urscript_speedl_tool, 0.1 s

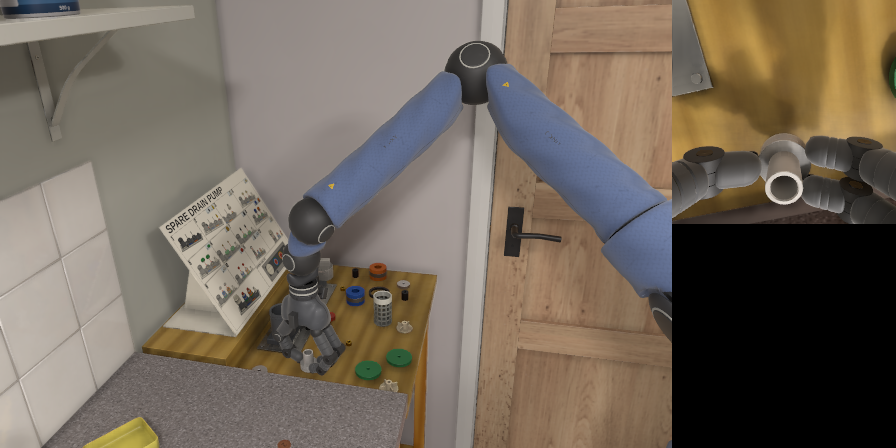R -91 761 974, -1 100 -1, 85 0 -53, 28, tips 0 -27 158, 15 24 160, -15 23 160. Base. Camera 795, -2 40 92, 100 4 0

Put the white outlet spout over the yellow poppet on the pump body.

speedl(in_tool([0.099, -0.068, -0.173, -0.06, -0.04, 0.18]), a=5)
rq_move(233)
set_thumb([0.000, 0.000, 0.000])
set_index([0.000, 0.000, 0.000])
set_middle([0.000, 0.000, 0.000])
set_base([0.000, 0.000, 0.00])
